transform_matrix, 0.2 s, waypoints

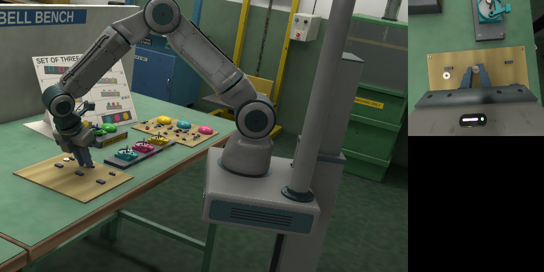R 525 40 17, -29 -37 -88, -89 44 10, 17. Base. Camera 225 1330 595, -2 -95 -32, -99 -3 15
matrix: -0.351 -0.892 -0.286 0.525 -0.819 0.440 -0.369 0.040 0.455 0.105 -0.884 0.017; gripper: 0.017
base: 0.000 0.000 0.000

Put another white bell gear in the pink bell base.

matrix: -0.351 -0.892 -0.285 0.526 -0.819 0.440 -0.368 0.041 0.454 0.104 -0.885 0.026; gripper: 0.010
